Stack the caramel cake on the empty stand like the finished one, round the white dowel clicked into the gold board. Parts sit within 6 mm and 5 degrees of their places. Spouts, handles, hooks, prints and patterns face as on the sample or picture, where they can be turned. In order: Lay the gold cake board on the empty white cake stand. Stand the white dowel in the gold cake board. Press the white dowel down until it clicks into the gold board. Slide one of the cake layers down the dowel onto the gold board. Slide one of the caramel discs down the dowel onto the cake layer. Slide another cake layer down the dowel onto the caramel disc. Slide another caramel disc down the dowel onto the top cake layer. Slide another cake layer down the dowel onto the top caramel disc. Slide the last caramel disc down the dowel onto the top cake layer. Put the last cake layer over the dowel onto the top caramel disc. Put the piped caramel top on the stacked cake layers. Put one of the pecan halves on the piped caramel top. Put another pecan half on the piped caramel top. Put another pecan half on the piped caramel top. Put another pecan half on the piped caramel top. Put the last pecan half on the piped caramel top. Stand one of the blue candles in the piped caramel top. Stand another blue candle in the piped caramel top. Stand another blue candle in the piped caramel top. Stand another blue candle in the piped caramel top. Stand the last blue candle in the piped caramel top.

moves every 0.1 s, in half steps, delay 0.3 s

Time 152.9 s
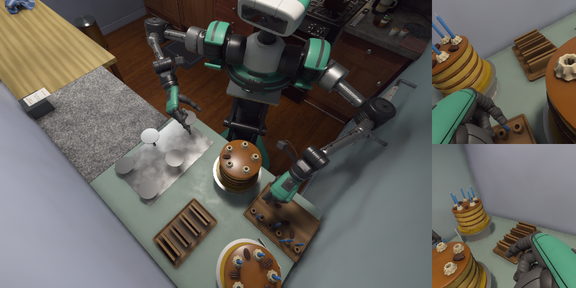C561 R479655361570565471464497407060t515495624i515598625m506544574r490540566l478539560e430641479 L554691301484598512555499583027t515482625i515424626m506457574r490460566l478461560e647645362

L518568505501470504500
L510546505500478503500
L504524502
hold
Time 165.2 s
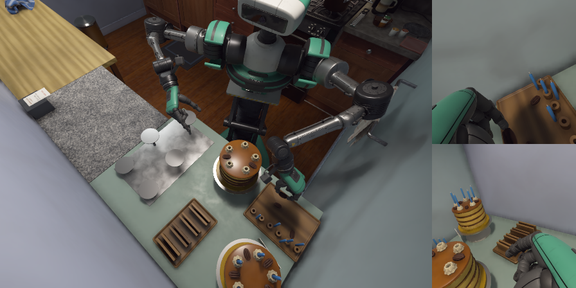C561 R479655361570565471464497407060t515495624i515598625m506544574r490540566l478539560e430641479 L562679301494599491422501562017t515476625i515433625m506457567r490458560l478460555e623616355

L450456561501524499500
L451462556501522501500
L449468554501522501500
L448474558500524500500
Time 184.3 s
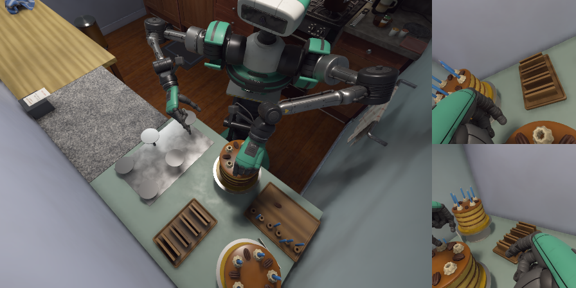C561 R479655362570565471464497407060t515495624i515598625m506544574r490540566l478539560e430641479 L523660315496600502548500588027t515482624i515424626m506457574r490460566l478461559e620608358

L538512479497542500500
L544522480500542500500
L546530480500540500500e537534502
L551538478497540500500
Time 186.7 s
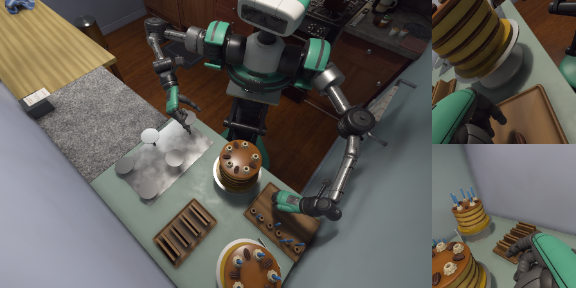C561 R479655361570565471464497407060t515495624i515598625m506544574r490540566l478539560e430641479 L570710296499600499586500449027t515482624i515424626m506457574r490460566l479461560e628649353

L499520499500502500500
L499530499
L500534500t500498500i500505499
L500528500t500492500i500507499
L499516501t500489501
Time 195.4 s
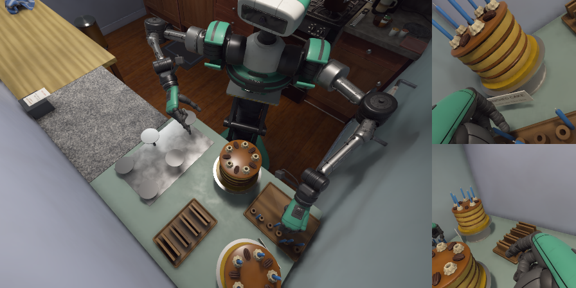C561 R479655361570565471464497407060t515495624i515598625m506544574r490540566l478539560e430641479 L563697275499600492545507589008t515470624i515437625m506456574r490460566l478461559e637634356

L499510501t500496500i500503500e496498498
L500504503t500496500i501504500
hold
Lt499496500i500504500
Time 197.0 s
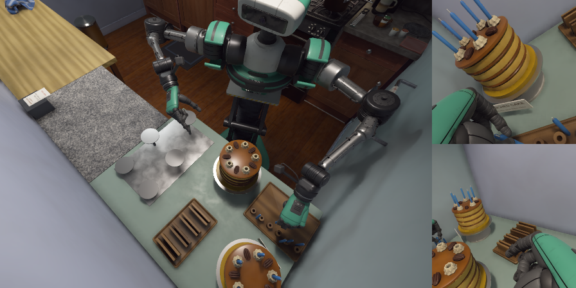C561 R479655361570565471464497407060t515495624i515598625m506544574r490540566l478539560e430641479 L559685279498600492548508588000t515461624i516444625m506456568r490460560l479460554e637628358

L434428565501506499500t501495498i500505498r500499499
L433430566500508500500t501493498i501506498e472460501
L433436563500506500500t501494498i501504498e469462501
L438444559501506501500t501496499e466464501
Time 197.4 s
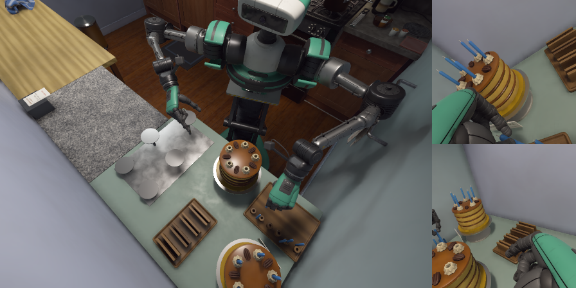C561 R479655362570565471464497407060t515495624i515598625m506544574r490540566l478539560e430641479 L545669292498600492552508585000t515462624i517444625m507456566r490459559l479459553e633621358

L445452555501506501500i500503499e467472500
L452462549500506500500e470478500
L455468546r500500501l500500501e470480500
L454470544500504500500i500504499m500500501e469478501
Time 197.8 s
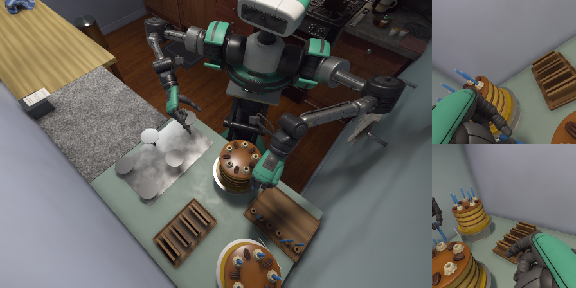C561 R479655361570565471464497407060t515495624i515598625m506544574r490540566l478539560e430641479 L532656304498600492555508583000t515461624i517444625m507456566r490458558l479459553e627613358

L451476547501506501500e466480501
L452484549503508500500
L461492541500508500500
L472500531500506500500
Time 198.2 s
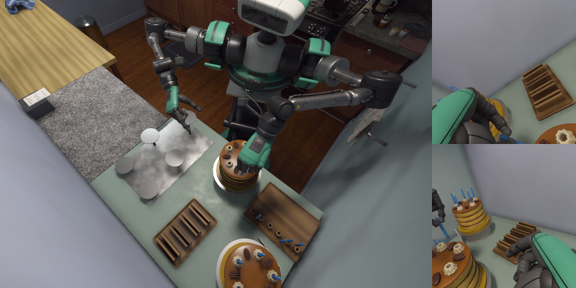C561 R479655361570565471464497407060t515495624i515598625m506544574r490540566l478539560e430641479 L522650314498600492558508581000t515461624i516444625m507456566r490458559l479459554e620609358

L486504518
L495502507
hold
hold
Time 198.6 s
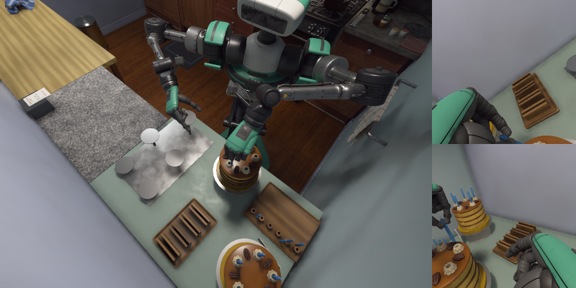C561 R479655361570565471464497407060t515495624i515598625m506544574r490540566l478539560e430641479 L514649322498600493562507578000t516462624i516444625m507456566r490458559l479459554e616608358

L500500503497500500500
L497504506496500498500
L497508506
L500514503499500499500
L501514501
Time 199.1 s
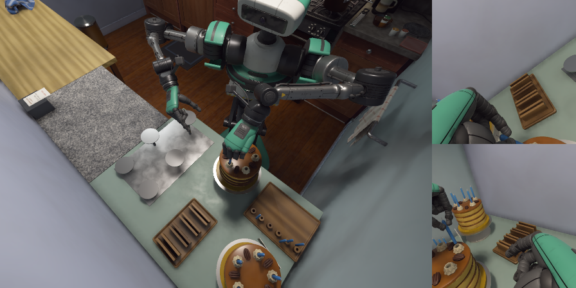C561 R479655361570565471464497407060t515495624i515598625m506544574r490540566l478539560e430641479 L514649322498600492562508578000t516462624i516444625m507456566r490458559l479459554e616607358

L501512499
L500506500
hold
hold
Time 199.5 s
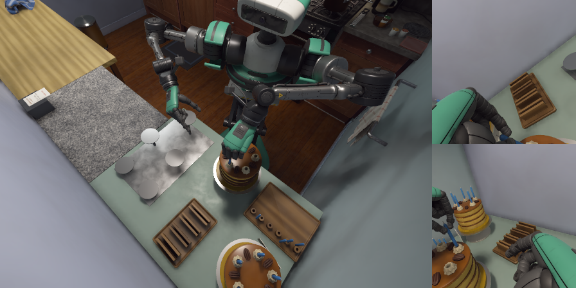C561 R479655361570565471464497407060t515495624i515598625m506544574r490540566l478539560e430641479 L514652323499600491562508578000t516462624i516444625m507456566r490458559l479459554e615608357

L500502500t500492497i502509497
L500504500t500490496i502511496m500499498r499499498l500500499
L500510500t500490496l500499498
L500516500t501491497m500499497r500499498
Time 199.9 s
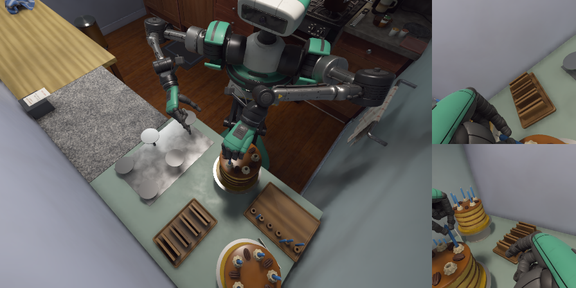C561 R479655362570565471464497407060t515495624i515598625m506544574r490540566l478539560e430641479 L514652323499600491562508578000t516461624i516444625m507456566r490458559l479459554e615608357

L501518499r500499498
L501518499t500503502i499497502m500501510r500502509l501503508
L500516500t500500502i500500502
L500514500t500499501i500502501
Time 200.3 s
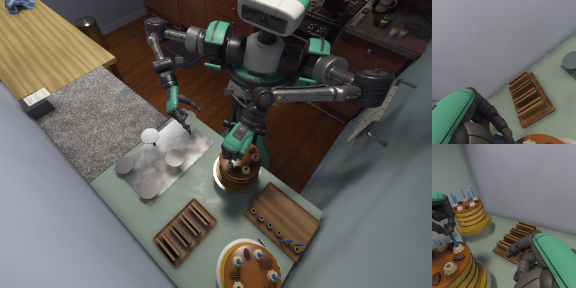C561 R479655361570565471464497407060t515495624i515598625m506544574r490540566l478539560e430641479 L514654323499600491562508578000t515458623i517448624m507455564r490457557l478458552e615609357

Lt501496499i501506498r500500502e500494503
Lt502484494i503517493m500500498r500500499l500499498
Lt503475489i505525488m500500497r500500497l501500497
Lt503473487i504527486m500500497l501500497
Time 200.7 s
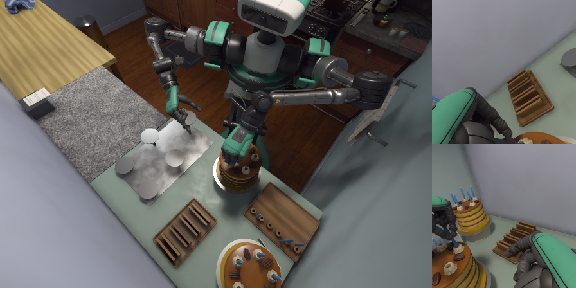C561 R479655362570565471464497407060t515495624i515598625m506544574r490540566l478539560e430641479 L514657323498600490562508578000t515459625i517447626m507456573r490459565l479461560e616610357

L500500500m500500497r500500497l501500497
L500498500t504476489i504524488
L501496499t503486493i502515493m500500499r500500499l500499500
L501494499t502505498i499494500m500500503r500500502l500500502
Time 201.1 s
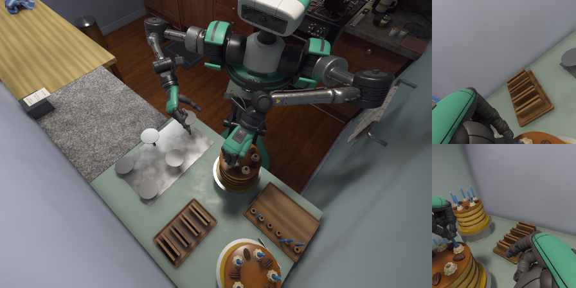C561 R479655361570565471464497407060t515495624i515598625m506544574r490540566l478539560e430641479 L514657323499600490562508578000t513457624i517449625m507456570r490459562l479461557e615609357

L501492499t501518500i498483501m500500505r500500505l500500504
L500494500t500518501i498481502
L500496500t500514501i498487500r500500502
Lt500505500r500500501
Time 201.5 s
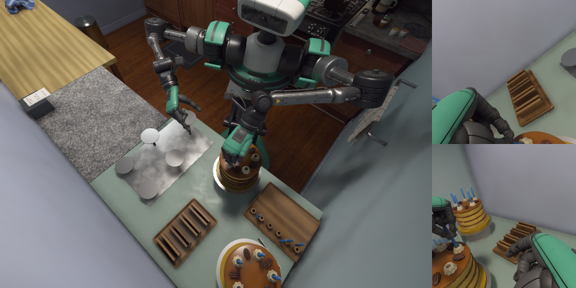C561 R479655361570565471464497407060t515495624i515598625m506544574r490540566l478539560e430641479 L514657323499600491562508578000t514459622i518447625m507456571r490459562l479461557e616609357

Li499500499
Lt500499501
hold
L504496496503500506500
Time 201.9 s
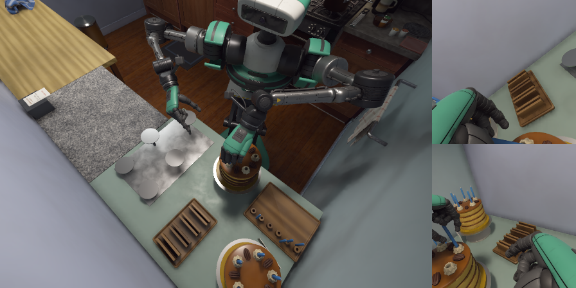C561 R479655361570565471464497407060t515495624i515598625m506544574r490540566l478539560e430641479 L514656323499600491562508578017t514475623i515431626m507456574r490459566l479461559e615609357

L509494492507500510500t501499500
L515494489512500513500
L516494488515500516500
L515494487513500518500
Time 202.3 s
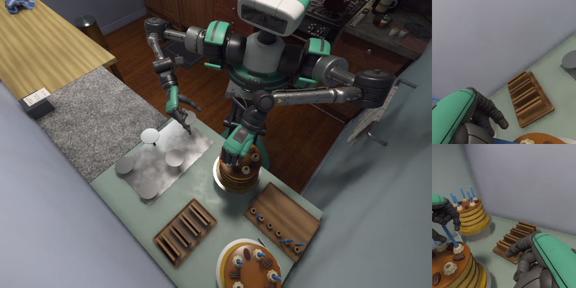C561 R479655362570565471464497407060t515495624i515598625m506544574r490540566l478539560e430641479 L515656322495600493562509578016t514474624i515431626m507456574r490459566l479461559e618610357

L512494489511500515500
hold
hold
L500500500
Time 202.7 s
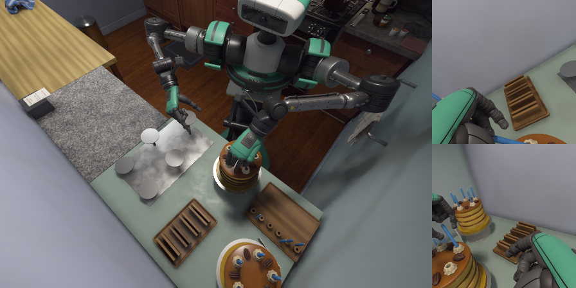C561 R479655361570565471464497407060t515495624i515598625m506544574r490540566l478539560e430641479 L517654320484599502561509579015t515474624i515431626m507456574r490459566l479461559e624614356

hold
hold
L500500500503500500500
L500502500t500498500i500502500
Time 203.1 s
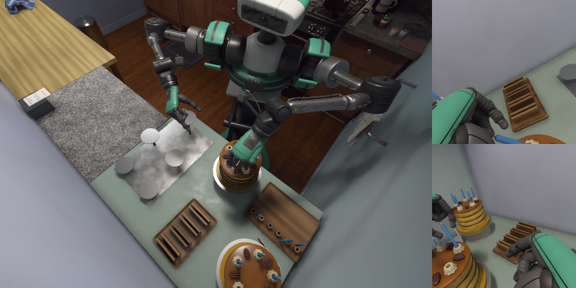C561 R479655361570565471464497407060t515495624i515598625m506544574r490540566l478539560e430641479 L517654320483599502561509579015t515474624i515431626m507456574r490459566l479461559e624615356

L500502500499500496500t500496500i500504500
L500500503495500494500t500496500i500504500
L500498503492500491500t500496500i500504500
L499500501492500491500t500496500i500504500
L499500501492500491500i500505500
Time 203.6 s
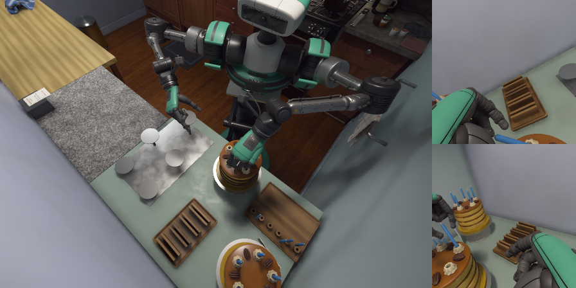C561 R479655361570565471464497407060t515495624i515598625m506544574r490540566l478539560e430641479 L517655320485599502561507579011t515471624i515434626m507456574r490459566l479461559e623614356

L497498503492500491500t500496500i501505500
L494498505492500491500t500496500i501505500
L490498509493500493500t500496500i501505500
L487498512493500493500t499496500i500505500e477480505
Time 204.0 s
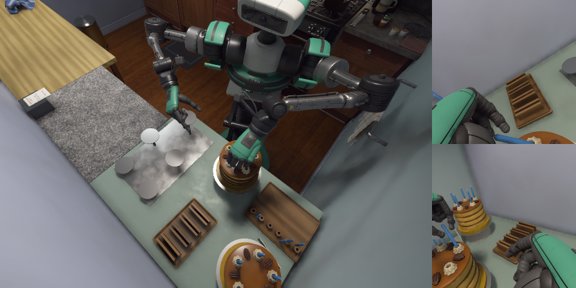C561 R479655361570565471464497407060t515495624i515598625m506544574r490540566l478539560e430641479 L517655320491600497561508578004t515467624i515439626m507456574r490459566l479461559e621612357

L487496512493500493500t499496500i500505500
L491496508495500494500t500496500i500505500
Lt500496500
Lt501497499i501505498
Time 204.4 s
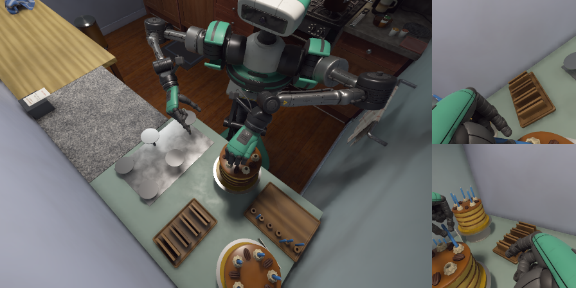C561 R479655361570565471464497407060t515495624i515598625m506544574r490540566l478539560e430641479 L515654321497600492562508578000t515462624i516445626m507456574r490459566l479461559e617609357

Lt501489496i502513495m500500498r500500498l500500499
L500500500501500501500t501492497i502510497m500500497l500500498
L500498500503500503500t501497499i501504499m500500498
L500496500504500504500t500507500i499492501m500500501r500500501l501500500
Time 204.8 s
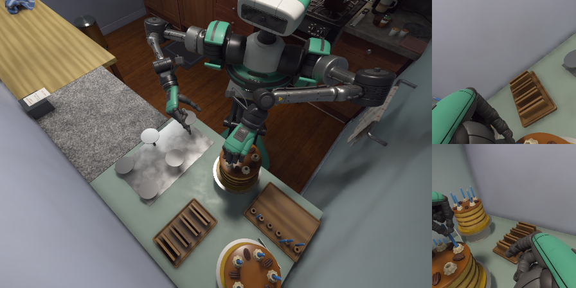C561 R479655361570565471464497407060t515495624i515598625m506544574r490540566l478539560e430641479 L515654322499600490562509578000t515460624i517448625m507456574r490459566l479461559e616608357

L501498499507500507500t500513500i498484500m500500503l500500502
L504500499509500510500i498483501r500500502
L506500497511500512500i499489499
L504498496511500512500
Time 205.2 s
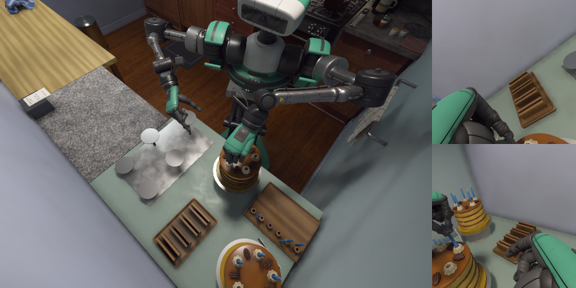C561 R479655361570565471464497407060t515495624i515598625m506544574r490540566l478539560e430641479 L515654322496600492562508578000t515463624i517448626m507456572r490460565l479461558e617609357

L507498493511500512500
L512498489511500512500
L513498488511500512500
L515498487511500512500
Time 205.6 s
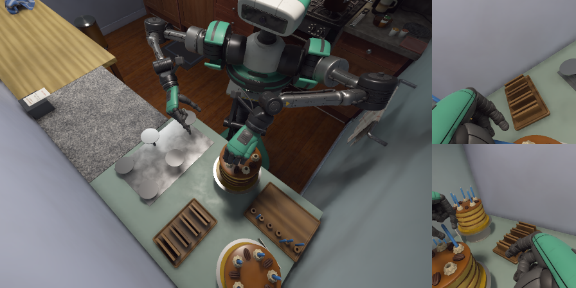C561 R479655361570565471464497407060t515495624i515598625m506544574r490540566l478539560e430641479 L515654321488599500561508579013t515472624i515433626m507456574r490460566l478461560e621613356

L513498488511500512500
L513496488509500510500
L509498492507500507500
hold
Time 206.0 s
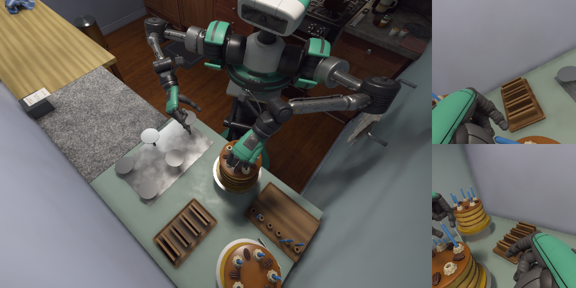C561 R479655361570565471464497407060t515495624i515598625m506544574r490540566l478539560e430641479 L518653319479598507561507579013t515473624i515433626m507456574r490460566l478461560e626616356

hold
hold
L500502503t500495500i500506500
L500504503
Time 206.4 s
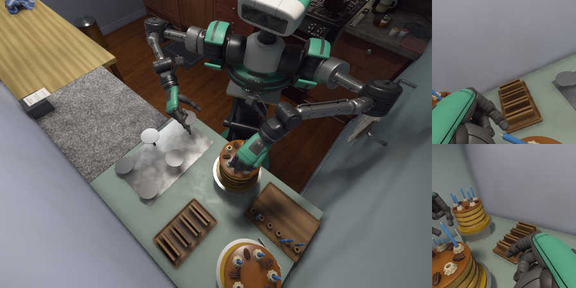C561 R479655361570565471464497407060t515495624i515598625m506544574r490540566l478539560e430641479 L519653318475596511560507579013t515473624i515433626m507456574r490460566l478461560e628618356

Lt500495500i500506500
Lt500496500i501506500
Lt500496500i501506500
Lt500496500i501507500
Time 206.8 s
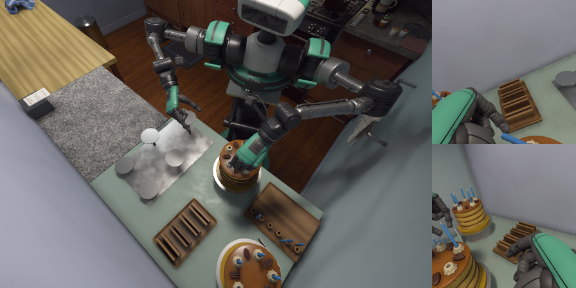C561 R479655361570565471464497407060t515495624i515598625m506544574r490540566l478539560e430641479 L519654318475596511560507579006t515468624i515439626m507456574r490460566l478461560e628618356

Lt500496500i501507499
Lt500499500i500504499
Lt500495498i501507497m500500499r500500499l501500499
Lt501489496i502510496m500500497r500500497l501500497
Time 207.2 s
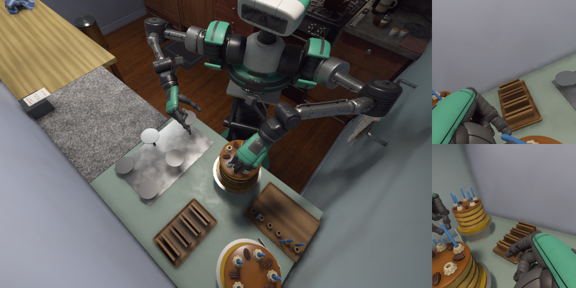C561 R479655361570565471464497407060t515495624i515598625m506544574r490540566l478539560e430641479 L519653318475596511560507579000t515465625i516445627m507456574r490460566l478461560e628618356

Lt501487495i502513495
Lm500500497r500500497l501500497
Lm500500497r500500497l500500498
Lm500500497r500500497l500500498
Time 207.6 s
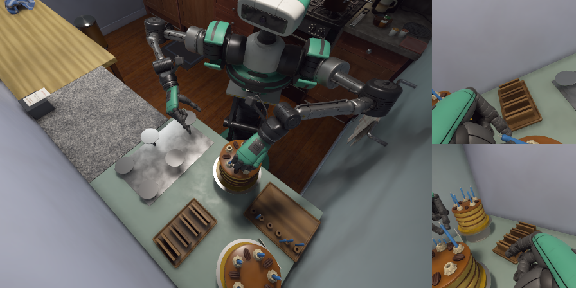C561 R479655361570565471464497407060t515495624i515598625m506544574r490540566l478539560e430641479 L519654318475596511560506579000t515464624i516446626m507456572r490460564l479461557e628618356

L499498501m500500497r500500497l500500498
L496498504496500493500
L493496507491500487500m500500497r500499497l500499498
L488494511485500484500
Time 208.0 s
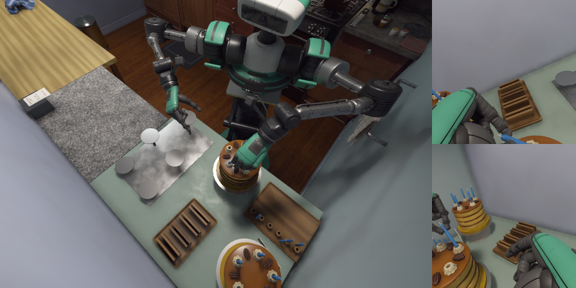C561 R479655361570565471464497407060t515495624i515598625m506544574r490540566l478539560e430641479 L519654318475596511560506579000t515464624i516446626m507456568r490460560l479460555e628618356

L485494513483500481500t502488496m500500497l500499498e470466506
L485496513481500479500m500500497r499499498
L485496513481500479500
L487498512485500481500m500499498l500499499
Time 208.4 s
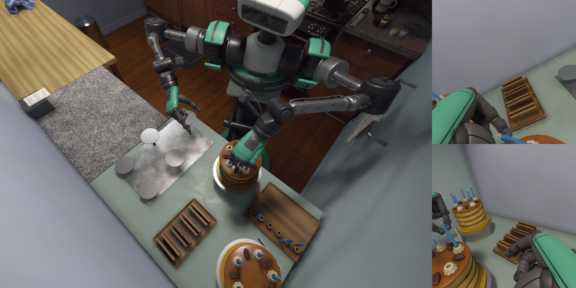C561 R479655361570565471464497407060t515495624i515598625m506544574r490540566l478539560e430641479 L517653320486599502561507579000t515464624i516446626m507456565r490459558l479459552e622613357

L490498509488500484500
L496498504492500491500r500498499
L499498501
hold
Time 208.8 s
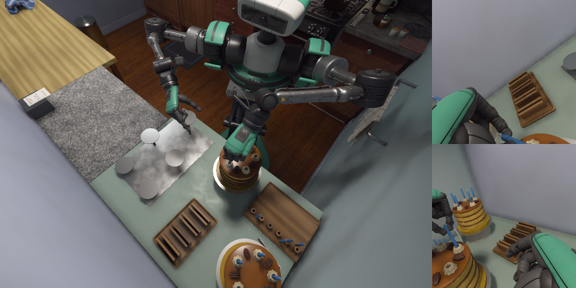C561 R479655361570565471464497407060t515495624i515598625m506544574r490540566l478539560e430641479 L515653322500600491562507578000t515464624i516446626m507455563r490458556l478458551e615608357

L500498500500500500500
Lt502485495i503515494m500500501
L499500501t503477491i504523489r500500501
Lt503474489i505526487
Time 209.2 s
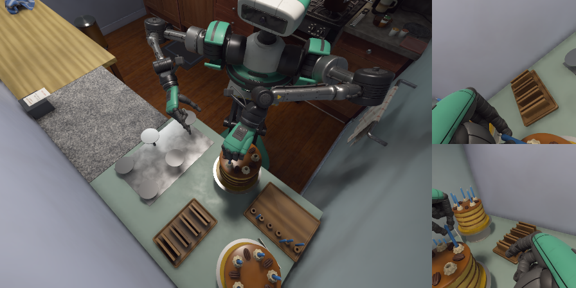C561 R479655361570565471464497407060t515495624i515598625m506544574r490540566l478539560e430641479 L514653322501599490562507578000t515464624i516446626m507455562r490457556l478458551e615608357

L501502501
L501504501t504475489r500500499
L501512501m500500499
L500518500
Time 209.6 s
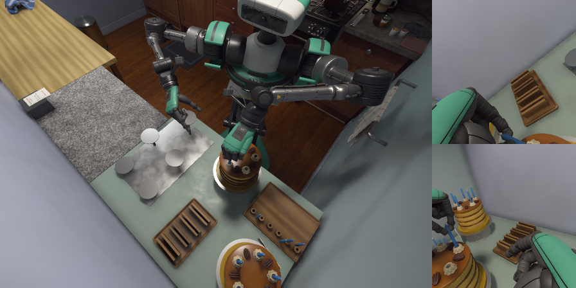C561 R479655361570565471464497407060t515495624i515598625m506544574r490540566l478539560e430641479 L514653322501599490562508578000t515463624i517446626m507455563r490457557l478458551e614608357

L500524500
L500526500
L501526499
L503526500
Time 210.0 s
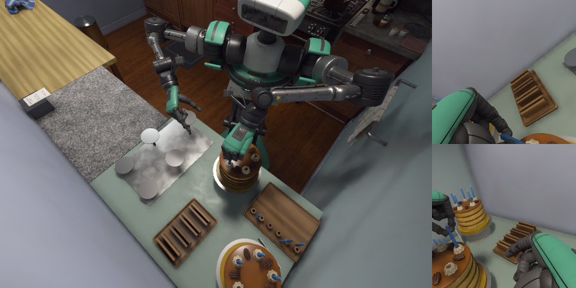C561 R479655362570565471464497407060t515495624i515598625m506544574r490540566l478539560e430641479 L514654322501599489562508578000t515463623i517446626m507455563r490457556l478458551e614608357

hold
L501516499
L501510499
L501504499t504481493i504521491
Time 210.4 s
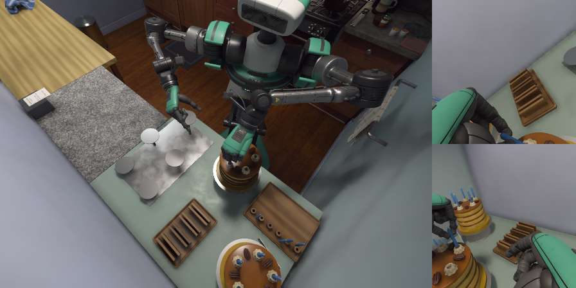C561 R479655362570565471464497407060t515495624i515598625m506544574r490540566l478539560e430641479 L514656322501599489562508578000t515462623i517446626m507455562r490457556l478458551e615609357

L501502499t501494498i501507498
L501500499t500501500i500499500
Lt500501500i500499500
Lt500501500i500499500
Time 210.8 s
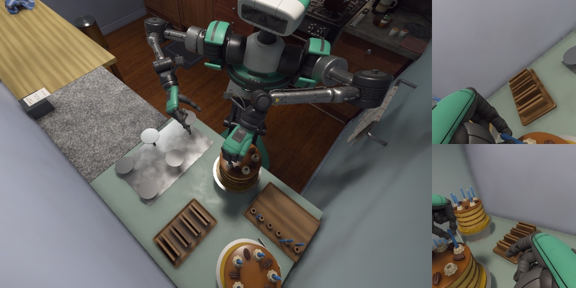C561 R479655362570565471464497407060t515495624i515598625m506544574r490540566l478539560e430641479 L514656322501599489562508578000t515463624i516446626m507455562r490457556l478458551e615609357

Lt500502500i500498500
Lt500506500i499493499m500500502r500501501l500501501
Lt500507500i499491499r500501502
Lt500504500i499494499m500502507r500502506l501502505
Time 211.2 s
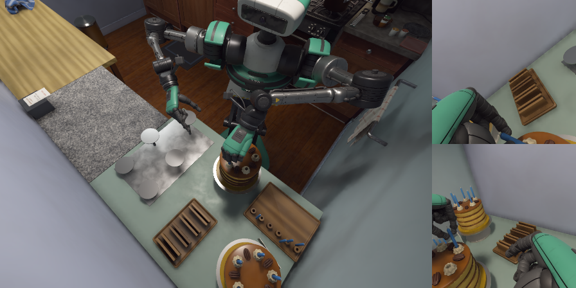C561 R479655361570565471464497407060t515495624i515598625m506544574r490540566l478539560e430641479 L514656322501599490562507578001t514465624i516443626m507455562r490457556l478458551e615609357

Lt501498500i500503500m499502510r500502509l501502508
Lt501495501i500503501
Li500504500
Lt500496500i501506500
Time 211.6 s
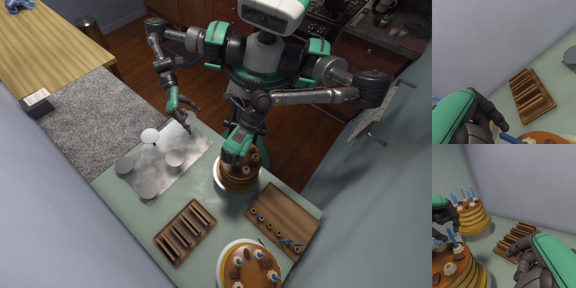C561 R479655361570565471464497407060t515495624i515598625m506544574r490540566l478539560e430641479 L514656322501599490562507578009t514470624i515437625m507457569r490459562l479461556e615609357

Lt500495500i501506500
Lt500495500i501505500
Lt500501500i501506500
Lt501491497i502511496r500500499l500500499
